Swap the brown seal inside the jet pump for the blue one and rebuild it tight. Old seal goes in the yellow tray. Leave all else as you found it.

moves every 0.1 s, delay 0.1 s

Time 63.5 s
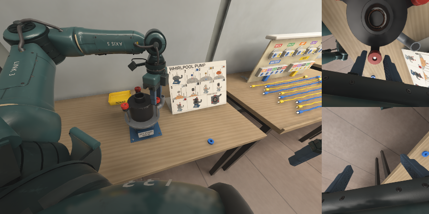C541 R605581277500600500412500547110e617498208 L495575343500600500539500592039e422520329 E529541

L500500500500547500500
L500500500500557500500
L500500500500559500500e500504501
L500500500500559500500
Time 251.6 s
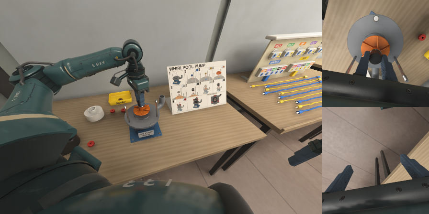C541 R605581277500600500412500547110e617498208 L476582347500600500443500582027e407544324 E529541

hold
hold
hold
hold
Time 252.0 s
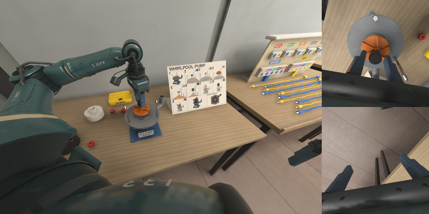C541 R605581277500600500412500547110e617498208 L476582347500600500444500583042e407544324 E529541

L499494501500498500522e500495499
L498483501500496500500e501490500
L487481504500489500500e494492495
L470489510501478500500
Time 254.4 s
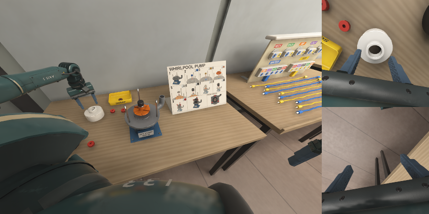C541 R605581277500600501412500547110e617498208 L394609372500600500425500434064e385543298 E529541

L501520501
L500514500500500500477
hold
hold
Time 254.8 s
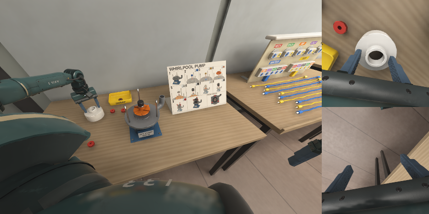C541 R605581277500600500412500547110e617498208 L395616372500600500424500434054e385544300 E529541

hold
hold
hold
L501493500500497500493
L502480500500490500500
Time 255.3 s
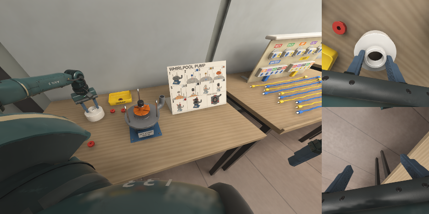C541 R605581277500600500412500547110e617498208 L395616372500600500425500434047e385544299 E529541

L508466497500483500504
L518455494500479500500
L528451492500477500500
L536451489500476500500
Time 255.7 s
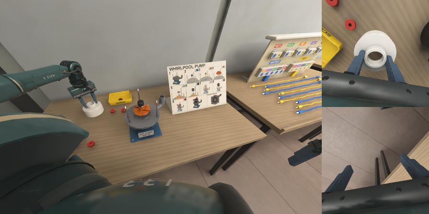C541 R605581277500600500412500547110e617498208 L401600370500600500445500417047e384542297 E529541

L541455487500476500500
L544457486500476499500
L548459485500475499500
L549463485500476500500
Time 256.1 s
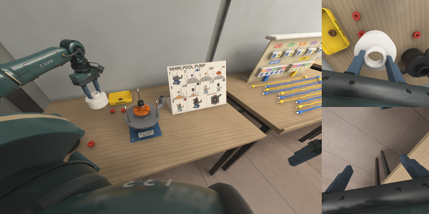C541 R605581277500600500412500547110e617498208 L418580365500600500479500402047e386542300 E529541

L551465484500476500500
Re500500500 L553466484500475499500e518494525
L552469484500476499500e521490526
L551471484500477500500e523485525
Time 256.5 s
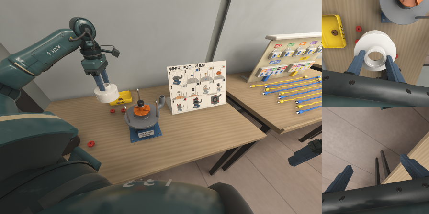C541 R605581277500600500412500547110e617498208 L441565358500600501515501401047e393540311 E529541

L552476483499477500500e524479523
L554478483500476499500e528477523
L552484483500476500500e529482522
L546495485500475500500e527485518
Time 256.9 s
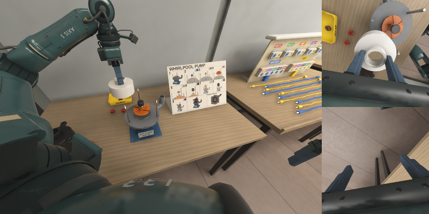C541 R605581277500600500412500547110e617498208 L461555352500600500544500410047e402533319 E529541

L534507489500477499500e517493511
L519517494500483499500
L508521498500489499500
L502513500
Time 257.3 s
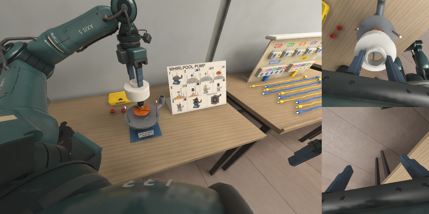C541 R605581277500600500412500547110e617498208 L476558347500600500570500429047e410530325 E529541

L500503500500498500500
hold
hold
L500511500
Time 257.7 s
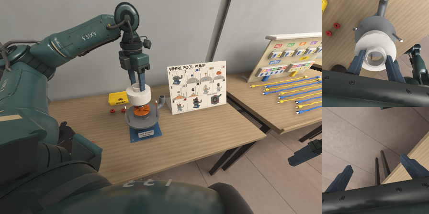C541 R605581277500600500412500547110e617498208 L477561347500600500574500433047e410531325 E529541

L500523500
L500528500
L500525500
L500520499
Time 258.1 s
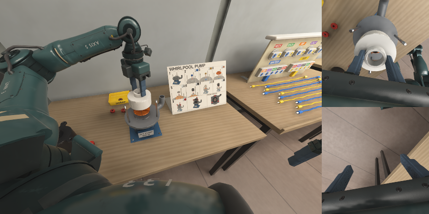C541 R605581277500600500412500547110e617498208 L477569347500600500574500433047e408534324 E529541

L500516500
L500519500
L500524500
L499522500
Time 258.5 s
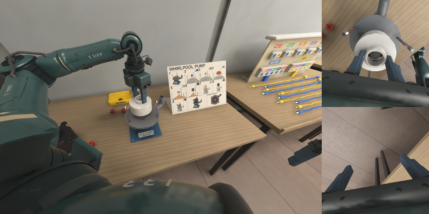C541 R605581277500600501412500547110e617498208 L477578347500600500574500433047e407537324 E529541

L500516500
L500509499
hold
hold
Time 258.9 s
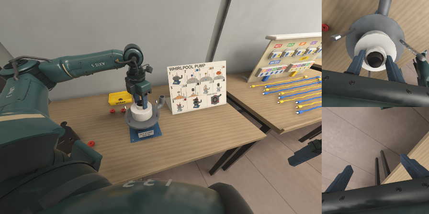C541 R605581277500600501412500547110e617498208 L477585347500600500574500433047e406539323 E529541

L500502500500501500515
hold
hold
hold
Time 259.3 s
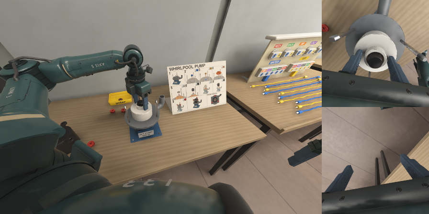C541 R605581277500600500412500547110e617498208 L477586347501600500573500432062e406539323 E529541

L500497500
L500486500
L499475500500500500504
L494469498
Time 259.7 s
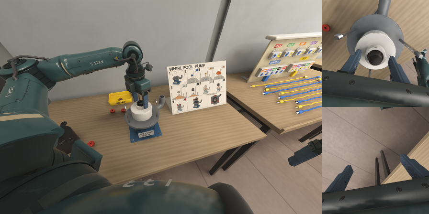C541 R605581277500600500412500547110e617498208 L476580347501600500573500432066e406538323 E529541

L485469496
L468475492
L452483488
L443491485500499501500
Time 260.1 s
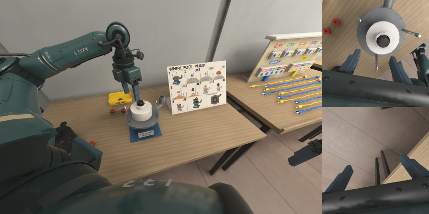C541 R605581277500600500412500547110e617498208 L463569343501600500573500432066e397538315 E529541

L440498484
L438503484
L438506484499500500500e470518446
L440509484
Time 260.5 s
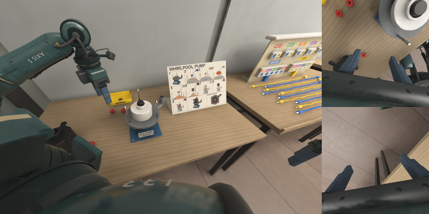C541 R605581277500600500412500547110e617498208 L440569337500600501574500433066e385542299 E529541

L440512484e480509442
L440514484e484495437
Re499498501 L439516484e490483435
L441519484e496476438
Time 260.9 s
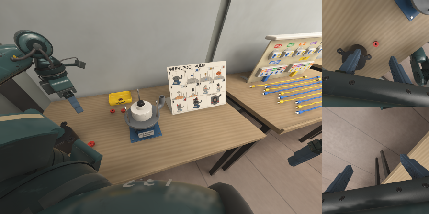C541 R605582277500600501412500547110e617498208 L411576328501600500574499433066e376544266 E529541

L442522485e501481448
L446528486
L453533488
L467533491
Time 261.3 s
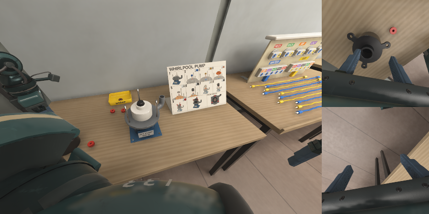C541 R605581277500600500412500547110e617498208 L387588322501600500574500433066e377539248 E529541

L481529495
L492517498e500506496
Re501502500 L498506500
Le500501500
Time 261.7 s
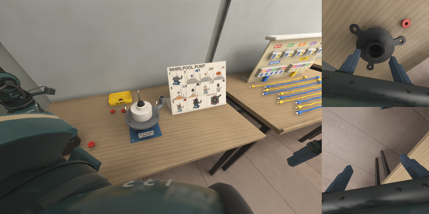C541 R605582277500600501412500547110e617498208 L382597320500600500574500433066e377542246 E529541

hold
hold
L500512500
L500523499
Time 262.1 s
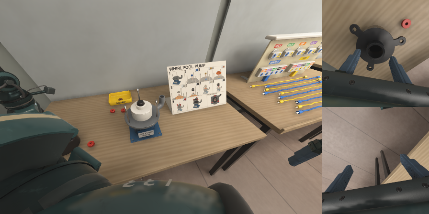C541 R605581277500600501412500547110e617498208 L382596321500600500574500433066e377541246 E529541

L500525499
L500522500500500500477
L500513500
L500504500
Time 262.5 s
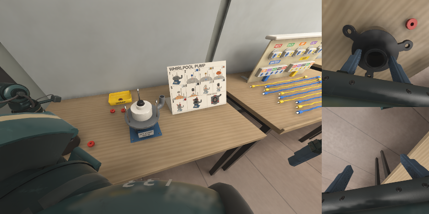C541 R605581277500600500412500547110e617498208 L382607320500600500574500433054e377541247 E529541

hold
hold
hold
L500497500500500500493
L502487501500499500504e500502499
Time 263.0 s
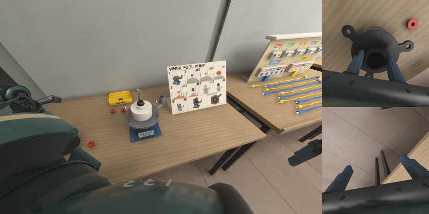C541 R605581277500600500412500547110e617498208 L382606320500600500574500433049e377541246 E529541

L506474504e500499503
L517462513e498496513
L530458521e496496524
Re500498501 L541463528e496496537
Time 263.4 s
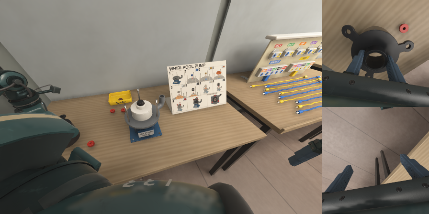C541 R605582277500600501412500547110e617498208 L389593326500600500575500433049e376541252 E529541

L546472531e498499545
L550476533
L551477533
L552478533
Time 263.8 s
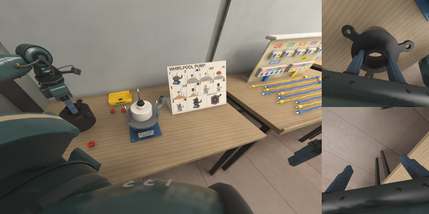C541 R605581277500600500412500547110e617498208 L408582338500600499575500433049e376540268 E529541

L552477532
L551472529
L546469525
L531475515501499500500
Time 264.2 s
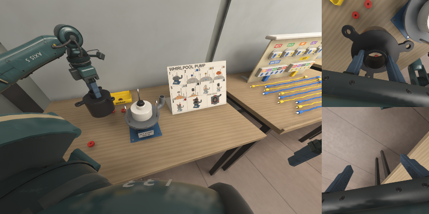C541 R605581277500600500412500547110e617498208 L432569353500600499575500433049e386542301 E529541

L516485506
L508489502
Re500501500 L507489502e504492506
L508488501e504489503
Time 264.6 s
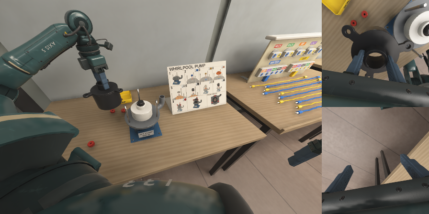C541 R605581277500600500412500547110e617498208 L437564355500600500575500434049e390541307 E529541

L508486501e505487504
L509485502e505486504
L508487502e505489505
L508488502e505491505
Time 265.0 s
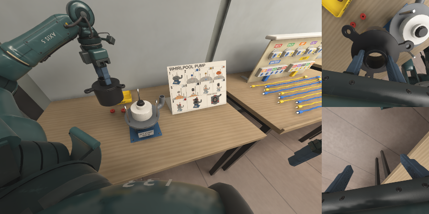C541 R605581277500600500412500547110e617498208 L441558356500600500575500434049e392536309 E529541

L517481498e509482507
L533467493e517470512
L546464488e524465515
L555474484e529467517
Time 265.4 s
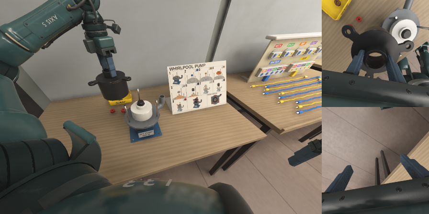C541 R605581277500600500412500547110e617498208 L454547353500600500575500434049e399524314 E529541

L555489484e528475515
L550502486e525482513
L537515489
L520526494
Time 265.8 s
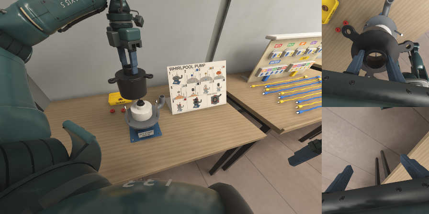C541 R605581277500600501412500547110e617498208 L475547347500600500575500434049e410516320 E529541

L506534498
L500535500
L500527500
L500512499
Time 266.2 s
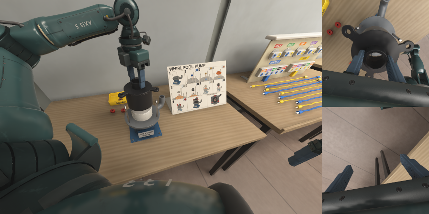C541 R605581277500600500412500547110e617498208 L477561347500600500575500434049e408522321 E529541

L500502500
hold
hold
L500509500
L500519500500501500500
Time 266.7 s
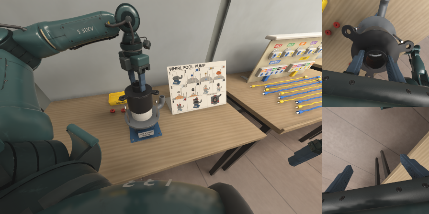C541 R605581277500600500412500547110e617498208 L477562347500600500575500434049e408522321 E529541

L500519500
L500515500
L501514499
L500514500e498501499
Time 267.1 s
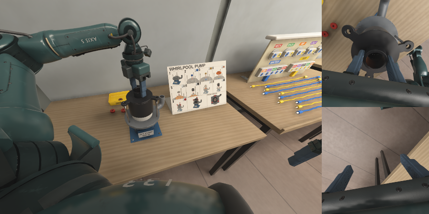C541 R605581277500600500412500547110e617498208 L477569347500600500575499433049e407525321 E529541

L500514500
L500512500
L500507500
hold
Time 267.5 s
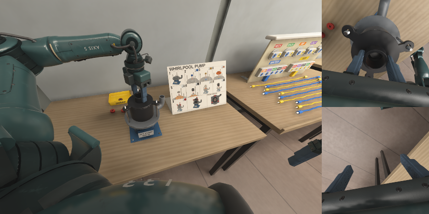C541 R605581277500600500412500547110e617498208 L477576347500600500575499433049e407526321 E529541

hold
L499501499
L500501499500500500515
hold
hold
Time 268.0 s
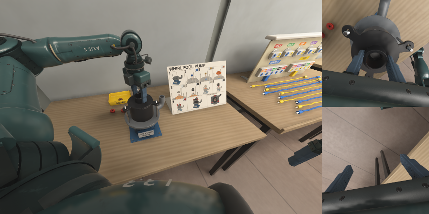C541 R605581277500600500412500547110e617498208 L477576347501600500575499433059e407526321 E529541

hold
L500497500
L500487500
L498478501500499500482
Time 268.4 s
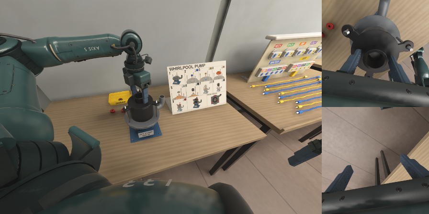C541 R605581277500600500412500547110e617498208 L477574347500600500575499433064e407526321 E529541

L491478506500491500500
L480485512500482501500
L466496520500476501500
L456505527501475500500
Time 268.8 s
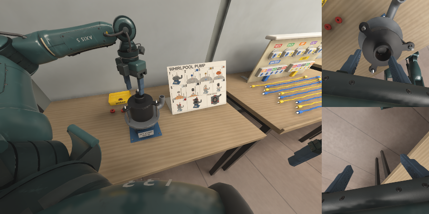C541 R605581277500600501412500547110e617498208 L468567352500600500588500452054e403526318 E529541

L450513530500475500500
L449519530500475500500
L450524530500474501500
L453528529501475501500
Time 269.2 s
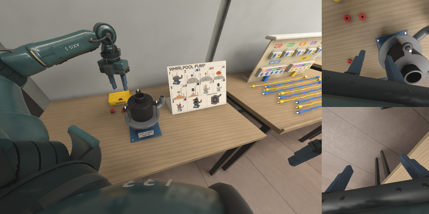C541 R605581277500600501412500547110e617498208 L446575365501600499599499489046e395534312 E529541

L455534528501475501500
L458539526501475500500
L462545523501475500500e498505497
L467550520501474500500
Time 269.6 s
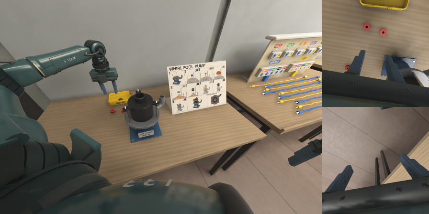C541 R605581277500600501412500547110e617498208 L427592376500600499596500528046e392539310 E529541

L476552516501475500500
L482555511500475501500
L490548506501475501500
L497537503501477500500
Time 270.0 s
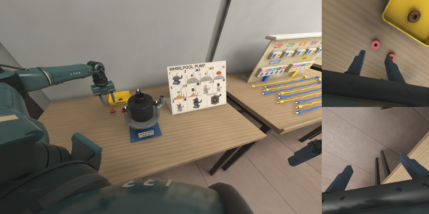C541 R605581277500600501412500547110e617498208 L419612380500600499581501559046e394540312 E529541

L500520501501486500500
L500506501501495500500
hold
hold
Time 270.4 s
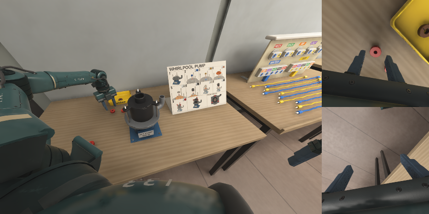C541 R605581277500600501412500547110e617498208 L419620381500600500569500572046e395542313 E529541

L501510500
L502519499
L501521499
L500518500500500500470
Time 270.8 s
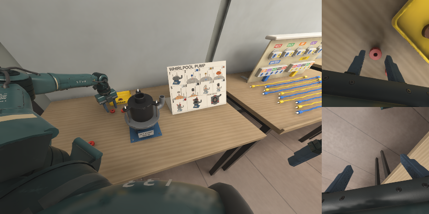C541 R605581277500600500412500547110e617498208 L419625381500600500569500572046e396542314 E529541

L500510500
hold
hold
hold
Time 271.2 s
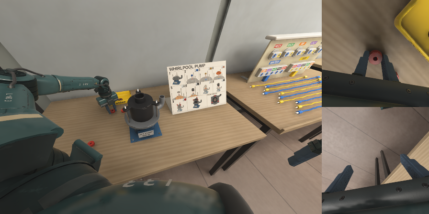C541 R605581277500600500412500547110e617498208 L419629381500600500569500572028e397543316 E529541

hold
L500498500
L501487500500498500500
L501473500500496500500
L503458498500495500500
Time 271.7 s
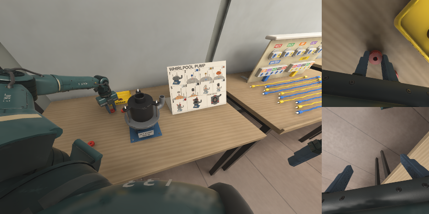C541 R605581277500600500412500547110e617498208 L419625381500600500568500574028e396542314 E529541

L507448496500494500500
L513442494499493500500
L519441491499493500500
L525444487500494500500
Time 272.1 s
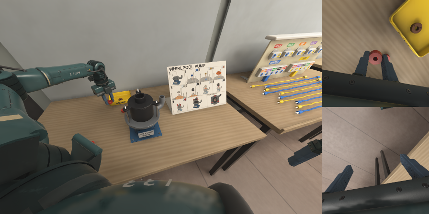C541 R605581277500600500412500547110e617498208 L424601379500600500560500580028e393540310 E529541

L531448484500493500500
L537454481499493500500
L542459479499494500500
L547465476499494500500
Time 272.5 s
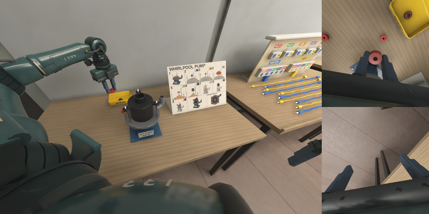C541 R605581277500600500412500547110e617498208 L438579371500600501552500585028e395536312 E529541

L550470474500493500500
L552476473500493499500e517482513
L554481473499493499500e520480514
L556486472499493499500e525479516
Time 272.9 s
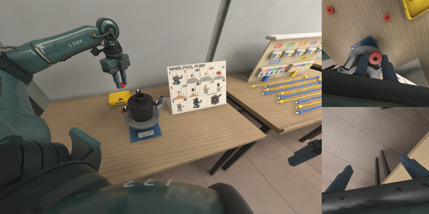C541 R605581277500600500412500547110e617498208 L460567360500600501543500590028e402528318 E529541

L556492471500493500500e529480517
L555498471500494500500e531481516
L554503472500494499500
L544509478499493499500
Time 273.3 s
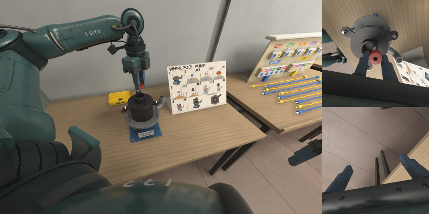C541 R605581277500600500412500547110e617498208 L484564348499600501534500594028e416520326 E529541

L531513485499493499500
L515509493
L504503498
hold
